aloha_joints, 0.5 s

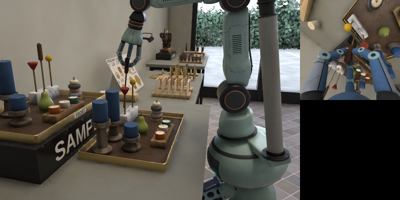R joints 14 -12 99 -2 67 -100, 401 -109 276, 23 -15 -96, 6 99 -13, 15, tips 0 -17 146, 14 7 146, -13 7 145. Torso joints 110. Base. Camera 391 941 428, -8 -95 -29, -100 8 1
[0.244, -0.216, 1.721, -0.041, 1.167, -1.742, 0.11, 0.000, -0.017, 0.146, 0.014, 0.007, 0.146, -0.013, 0.007, 0.145, 0.110, 0.000, 0.000, 0.000]

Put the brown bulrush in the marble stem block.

[0.249, -0.202, 1.707, -0.039, 1.194, -1.750, 0.00, 0.000, -0.014, 0.145, 0.012, 0.006, 0.145, -0.011, 0.005, 0.144, 0.110, 0.000, 0.000, 0.000]
